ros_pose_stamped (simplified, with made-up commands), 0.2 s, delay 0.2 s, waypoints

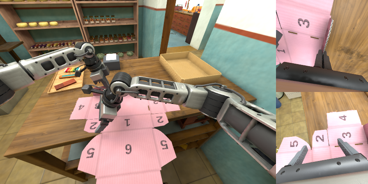R 366 164 50, -3 54 -84, 98 20 9, 100. L 550 160 62, 3 -26 -97, 99 10 0, 3. Base. Head 0 43. Camera 123 0 426, 73 0 -68, 0 -100 0
right_pose: {position: {x: 0.3660, y: 0.1637, z: 0.0504}, orientation: {x: -0.597, y: -0.751, z: -0.212, w: 0.188}}
right_gripper: {position: 0.1003}
left_pose: {position: {x: 0.5503, y: 0.1605, z: 0.0623}, orientation: {x: 0.663, y: 0.736, z: -0.088, w: 0.098}}
left_gripper: {position: 0.0027}
base: {forward: 0.0000, left: 0.0000, turn_left: 0.000}
head: {pan: -0.001, tilt: 0.752}

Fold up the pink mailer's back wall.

right_pose: {position: {x: 0.3718, y: 0.0510, z: 0.0573}, orientation: {x: -0.479, y: -0.826, z: -0.246, w: 0.169}}
left_pose: {position: {x: 0.5493, y: 0.1620, z: 0.0593}, orientation: {x: 0.656, y: 0.743, z: -0.087, w: 0.099}}
left_gripper: {position: 0.0003}
base: {forward: -0.0001, left: 0.0000, turn_left: 0.000}
head: {pan: -0.003, tilt: 0.750}
